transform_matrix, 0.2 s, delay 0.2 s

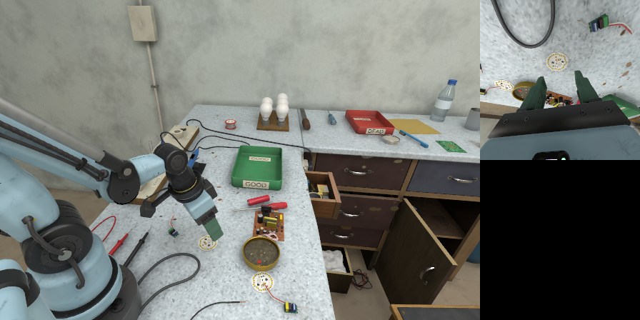R 260 22 54, 30 -1 -95, 4 100 0, 56. Camera 54 -368 490, 52 68 -51, 80 -60 0
matrix: -0.952 0.040 0.305 0.260 0.039 0.999 -0.008 0.022 -0.305 0.004 -0.952 0.054; gripper: 0.056

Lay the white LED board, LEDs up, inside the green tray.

matrix: -0.952 0.043 0.303 0.260 0.042 0.999 -0.010 0.021 -0.303 0.003 -0.953 0.046
